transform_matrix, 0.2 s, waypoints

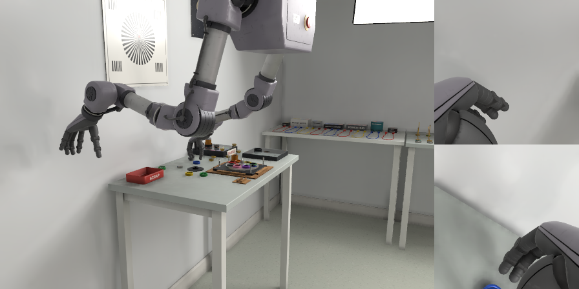R 570 -370 38, 1 0 -100, 100 -10 1, 41, tips 15 18 125, 23 75 125, 5 75 125, -11 40 66, -27 37 59. L 511 317 190, 0 0 -100, -100 0 0, 96, tips 15 12 123, 26 -105 124, 5 -106 125, -16 -106 122, -40 -102 103. Base. Camera -474 1054 434, 53 -83 -19, -84 -54 0
right matrix: 0.095 0.995 0.006 0.570 0.995 -0.095 -0.001 -0.370 0.000 0.006 -1.000 0.038; gripper: 0.041; thumb: 0.015 0.018 0.125; index: 0.023 0.075 0.125; middle: 0.005 0.075 0.125; ring: -0.011 0.040 0.066; little: -0.027 0.037 0.059
left matrix: 0.000 -1.000 0.000 0.511 -1.000 0.000 0.000 0.317 0.000 0.000 -1.000 0.190; gripper: 0.096; thumb: 0.015 0.012 0.123; index: 0.026 -0.105 0.124; middle: 0.005 -0.106 0.125; ring: -0.016 -0.106 0.122; little: -0.040 -0.102 0.103
base: 0.000 0.000 0.000

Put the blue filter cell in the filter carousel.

right matrix: 0.095 0.995 0.006 0.571 0.995 -0.095 -0.001 -0.370 0.000 0.006 -1.000 0.034; thumb: 0.015 0.018 0.124; middle: 0.005 0.074 0.125
